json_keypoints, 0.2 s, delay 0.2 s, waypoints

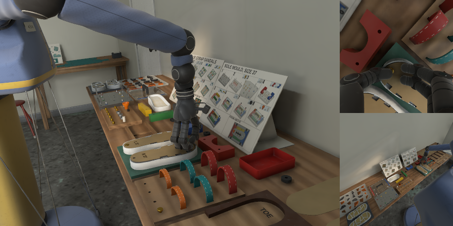R 764 -464 31, 0 -1 -100, -58 -81 0, 17, tips 0 -20 157, 15 19 160, -15 19 160. Base. Camera 672 -1405 474, 3 95 -32, 99 -7 -9
{"arm": {"points": [763.2, -463.6, 150.5, 774.3, -449.3, 30.5, 752.9, -479.4, 30.6], "thumb": [0.0, -20.1, 157.2], "index": [15.2, 19.3, 159.6], "middle": [-15.2, 19.5, 159.8]}, "base": [0.0, 0.0, 0.000]}

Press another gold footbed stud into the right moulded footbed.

{"arm": {"points": [763.2, -464.4, 142.9, 773.8, -449.7, 22.8, 751.9, -480.3, 23.0], "thumb": [0.0, -20.4, 158.6], "index": [15.2, 20.1, 159.6], "middle": [-15.2, 19.4, 160.6]}, "base": [0.0, 0.0, 0.001]}
